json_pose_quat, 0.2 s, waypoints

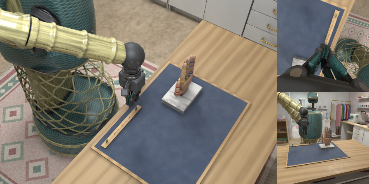R 572 -310 163, 1 0 -100, -99 17 -1, 1. Camera 911 -982 1168, -26 56 -79, 90 43 1
{"arm": {"position": [0.572, -0.310, 0.163], "rotation": [0.002, -0.644, 0.765, -0.002], "gripper": 0.001}}

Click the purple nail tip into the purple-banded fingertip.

{"arm": {"position": [0.597, -0.260, 0.204], "rotation": [0.005, -0.644, 0.765, 0.001], "gripper": 0.000}}
